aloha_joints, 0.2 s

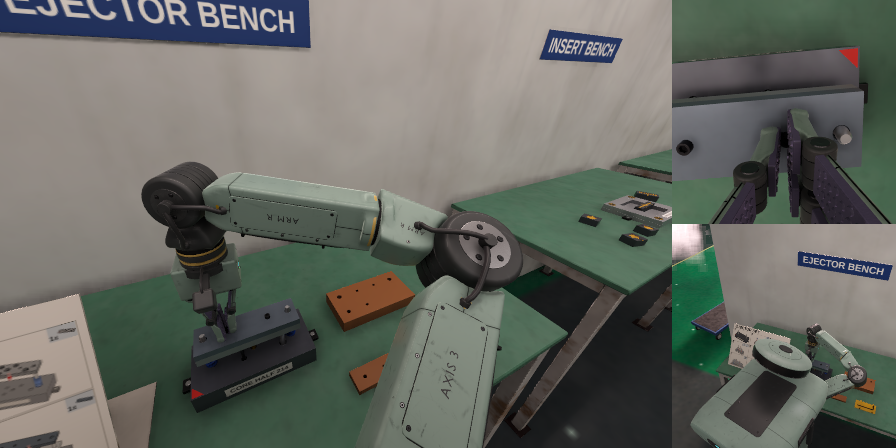R joints 54 111 -67 120 -60 98 -112, 585 79 124, 0 0 -100, -8 100 0, 4. Torso joints 591. Base. Camera 243 -25 496, 84 -24 -49, -27 -96 0
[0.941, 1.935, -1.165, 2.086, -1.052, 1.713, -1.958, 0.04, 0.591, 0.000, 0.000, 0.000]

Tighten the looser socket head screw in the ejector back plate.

[0.961, 1.976, -1.180, 2.087, -1.027, 1.678, -1.507, 0.00, 0.590, 0.000, 0.000, 0.000]
